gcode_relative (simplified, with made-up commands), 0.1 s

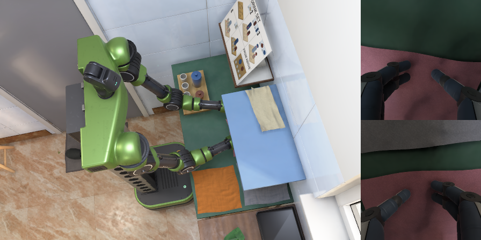R 639 -94 27, 4 0 -100, -100 6 -4, 34, tips 0 -26 145, 12 25 147, -12 25 147. L 644 97 26, 4 0 -100, 100 2 4, 34, tips 0 26 146, 12 -25 147, -12 -25 147. Base. Camera 350 -612 1825, -6 40 -91, 98 -16 -13

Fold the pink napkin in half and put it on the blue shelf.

T1 G91 G1 X1.1 Y-1.0 Z-0.8 A0.0 B0.4 C0.2 S34.6
T2 G91 G1 X0.8 Y-0.6 Z-1.7 A0.1 B0.7 C-0.5 S35.9
